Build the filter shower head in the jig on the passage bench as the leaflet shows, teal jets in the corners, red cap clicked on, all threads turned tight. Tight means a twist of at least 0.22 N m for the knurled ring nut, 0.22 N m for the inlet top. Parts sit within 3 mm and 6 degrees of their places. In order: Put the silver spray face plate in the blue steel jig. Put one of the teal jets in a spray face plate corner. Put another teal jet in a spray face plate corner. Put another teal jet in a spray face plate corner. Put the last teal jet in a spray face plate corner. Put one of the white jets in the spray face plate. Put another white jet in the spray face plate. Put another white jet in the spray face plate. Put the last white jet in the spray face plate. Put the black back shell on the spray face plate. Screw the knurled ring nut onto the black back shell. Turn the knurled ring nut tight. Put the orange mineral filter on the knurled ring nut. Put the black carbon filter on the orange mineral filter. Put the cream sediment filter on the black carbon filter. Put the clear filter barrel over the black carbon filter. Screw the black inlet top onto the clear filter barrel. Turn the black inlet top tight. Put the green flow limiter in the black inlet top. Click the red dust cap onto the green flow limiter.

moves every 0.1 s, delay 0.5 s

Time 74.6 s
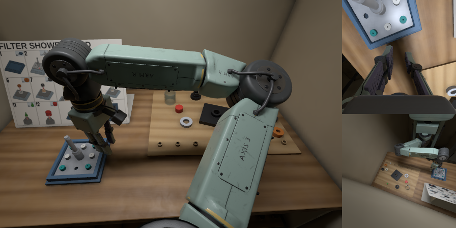C544 R461597320499600500538500593025e550552315 E497543

R561499506500519499500e531511451
R561500507500519499500e525497444
R562499507500520499500e519492444
R563499507500521499500e515499450
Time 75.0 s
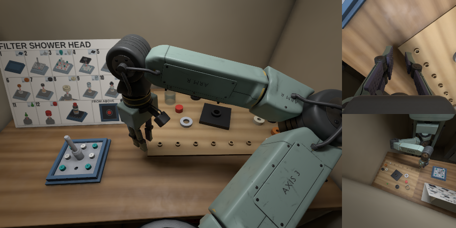C544 R488596323499600500565500576025e571556295 E497543

R562499507500522500500e511505458
R562499507500522499500e506495459
R563499506500522499500e501486461
R562499506500521499500e500491470
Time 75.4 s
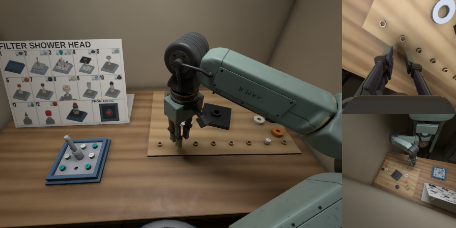C544 R514596326500600500584500554025e583558272 E497543

R562499507500521499500e501499478
R563500508500521499500e501501484
R562501508500521499500e500500490
R556503507500520499500
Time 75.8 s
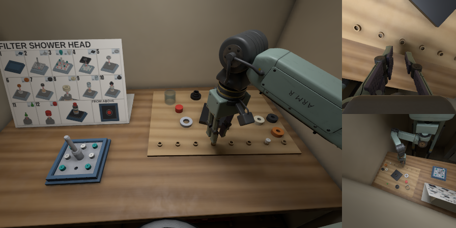C544 R541596329499600500597501524025e587556254 E497543

R541512505500514499500
R526520503500508499500
R511519502
R503512502
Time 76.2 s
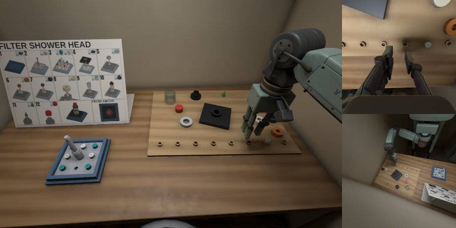C544 R568595332499600500600501493025e587556247 E497543

R500506501501500499500
hold
hold
hold
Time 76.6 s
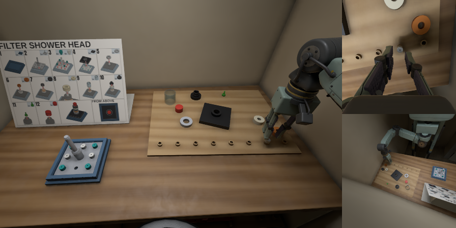C544 R580602333499600500598501479025e588559246 E497543

R500504501
R500509501
R500510500
R500508500
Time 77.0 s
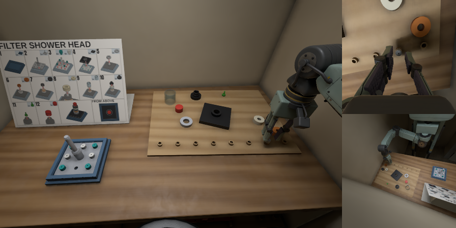C544 R581603334500600500598500479025e588560245 E497543

R500505500
hold
hold
hold
R500500500500500500486
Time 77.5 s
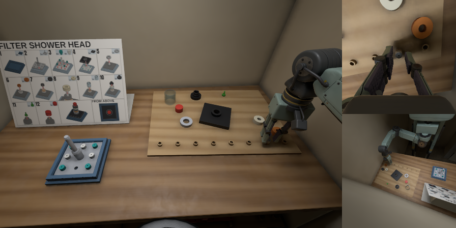C544 R581606334500600500598500479025e589562245 E497543

hold
hold
hold
hold
hold
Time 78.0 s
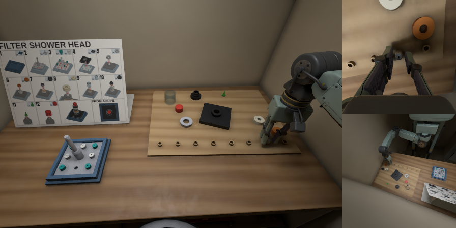C544 R581607334500600500598500479024e589562245 E497543

R500495500500500500496
R500487500
R493479498
R482474495500499500500
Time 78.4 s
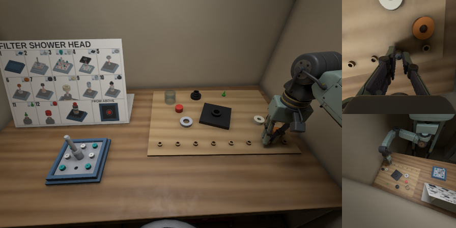C544 R581607334500600500598500479014e589562245 E497543

R466479490
R448488486499498500500
R439497483499497501500e497490497
R436500482500497501500
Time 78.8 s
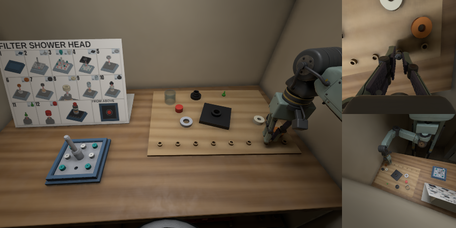C544 R579602334500600501598500479014e588560245 E497543

R435500481500497501500
R435499482499497501500
R436500483499497502500e495485516
R435500482e492481520
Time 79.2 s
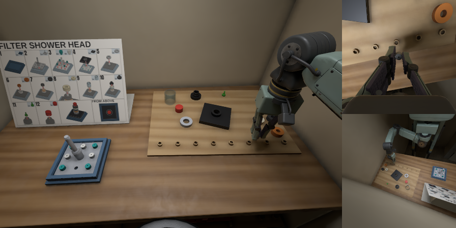C544 R560596328501600500598499482013e587554244 E497543

R436500481500497501500e493486528
R436500482500497501500e494495541
R434500483499497502500e491501555
R434500482499497502500e484497560
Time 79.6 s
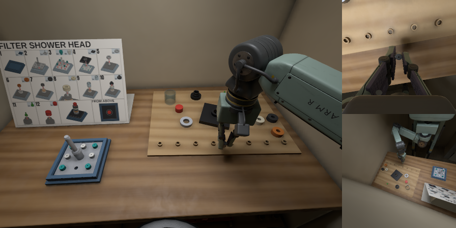C544 R532596320501600500599499486013e585549248 E497543

R435499482499497501500e476496566
R435499483500497501500e467502575
R435500486500497501500e456507579
R434500489500497501500e444507577
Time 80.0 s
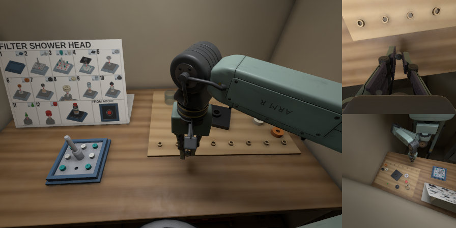C544 R505596312501600501599499490013e581545265 E497543

R432499494499497501500e436502567
R432499501e431501556
R432500507500498502500e429509549
R435502512501497502500e433512538
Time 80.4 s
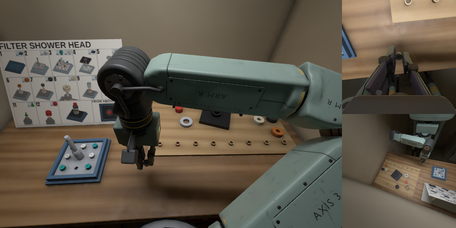C544 R477596304501600501600499494013e566544295 E497543

R445508513500497501500
R463517510
R480520506501499502500
R492517503
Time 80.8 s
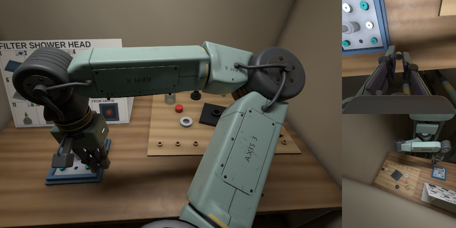C544 R449595303501600500600499498013e536545320 E497543

R498509501
hold
R500501501
hold
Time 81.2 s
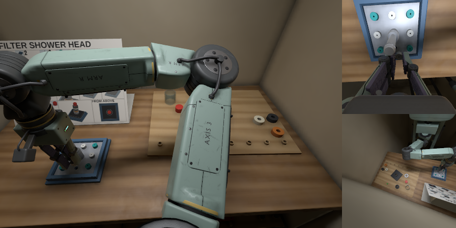C544 R432601307501600500600499501013e519548328 E497543

hold
R500501500
R500503500
R500504500
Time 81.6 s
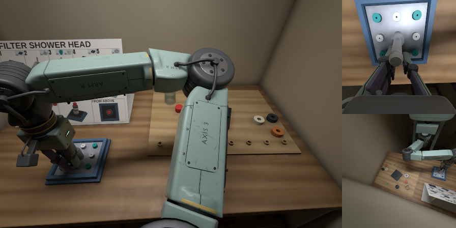C544 R431603307500600500600500501013e519549328 E497543

R500505500
R500505499
R500505499
R500503500
hold
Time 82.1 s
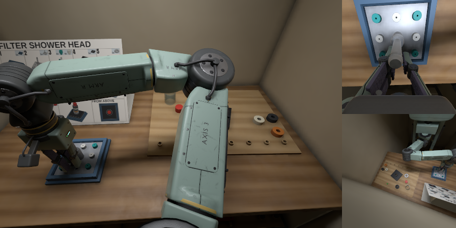C544 R431604308500600500600500501013e519550328 E497543

hold
R500500500500500500511
hold
hold
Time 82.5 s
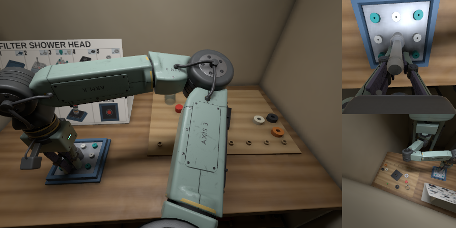C544 R431606307500600500600500501013e519550329 E497543

hold
R500499500
R500494500
R501488500
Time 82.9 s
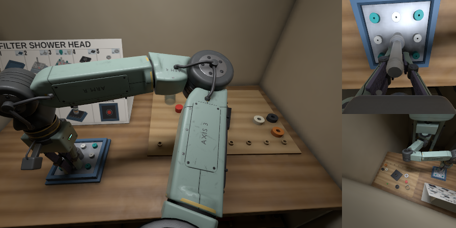C544 R431606307500600500600500501019e519550329 E497543

R506479500
R514472500
R531475499
R549482499
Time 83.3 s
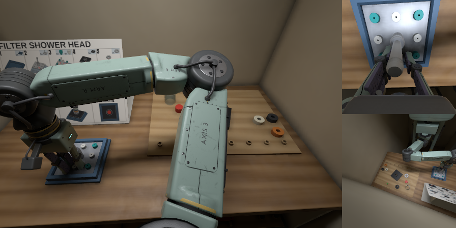C544 R431605307500600500600500501025e519550328 E497543

R560489505
R562494512500499499500e560515474
R560498520e558508465
R557498525e553499457
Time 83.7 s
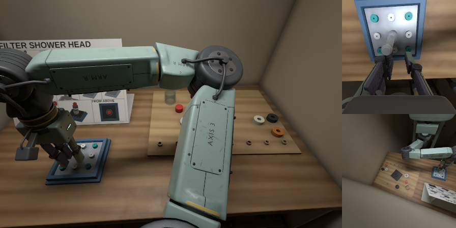C544 R436596307499600500600501501025e522547327 E497543

R556497529e545500457
R556497532499499499500e538499458
R554498534e530499462
R554497536e524496464
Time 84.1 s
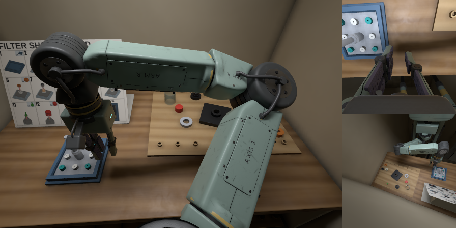C544 R464592313499600501600501502025e552552314 E497543

R554497536e518496469
R553497537501499499500e514498475
R553498537e509493478
R553498537e506494484
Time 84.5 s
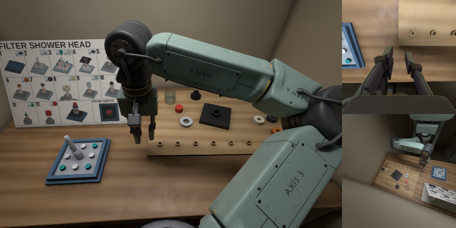C544 R487591326499600499600501503025e570552296 E497543

R553497536
R553498537
R551499536501499499500
R548502533
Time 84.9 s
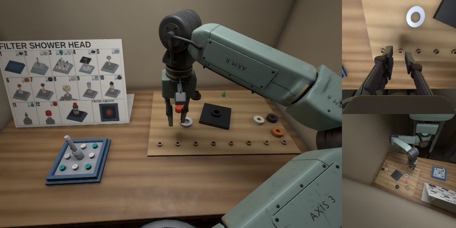C544 R510589342499600499600501504025e576551285 E497543

R537511525
R522520516
R509519508
R502513503
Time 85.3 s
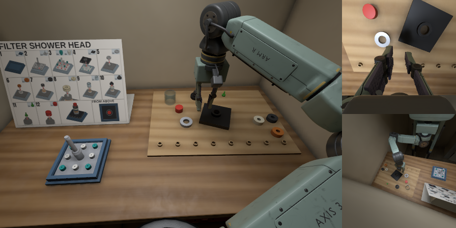C544 R532588358499600499600501505025e577553284 E497543

hold
R500501500
hold
hold
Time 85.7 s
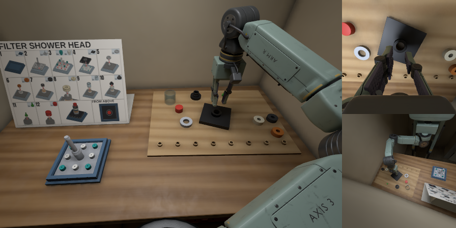C544 R543594365499600500600501505025e578557285 E497543

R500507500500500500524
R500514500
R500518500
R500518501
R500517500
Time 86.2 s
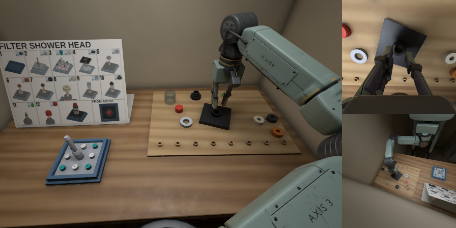C544 R543596365500600500600500505025e578558285 E497543

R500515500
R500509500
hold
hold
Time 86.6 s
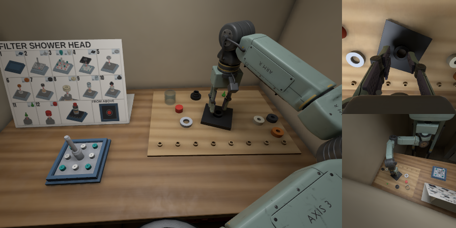C544 R543603366500600500600500505044e579561285 E497543

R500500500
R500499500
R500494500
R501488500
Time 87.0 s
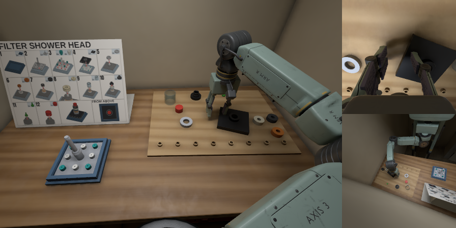C544 R543607365500600500600500505049e580564285 E497543

R505481498
R512476495500501500500
R527482489500503500500
R539492485500504500500
R536502486500504500500
